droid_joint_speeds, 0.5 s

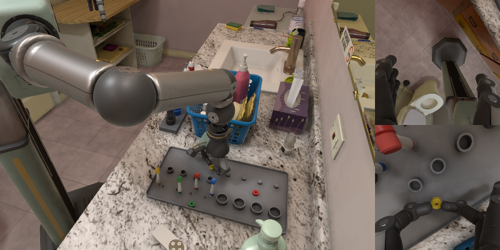R joints 108 69 -126 100 -70 6 17, 467 -446 22, -2 5 -100, -21 98 5, 12, tips 0 -17 128, 23 92 138, 0 12 130, -23 94 136. L joints 159 49 -107 140 -79 55 -91, 301 205 345, 0 0 -100, 0 -100 0, 126, tips 0 76 145, 23 -74 147, 0 -74 147, -23 -74 147. Torso joints 763. Base. Camera 161 -924 670, 32 70 -64, 91 -42 0

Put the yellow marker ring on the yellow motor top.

[0.67, -0.05, -0.10, 0.09, -0.47, 0.31, -0.03, 1.00, 0.000, 0.000, 0.000, 0.000, 0.003, -0.004, 0.000, -0.003, -0.001, 0.000, 0.002, -0.002, 0.00, 0.00, 0.00, -0.01, -0.01, 0.00, -0.01, 0.00, 0.000, 0.000, 0.000, 0.000, 0.000, 0.000, 0.000, 0.000, 0.000, 0.000, 0.000, 0.000, -0.003, 0.000, 0.000, 0.000]
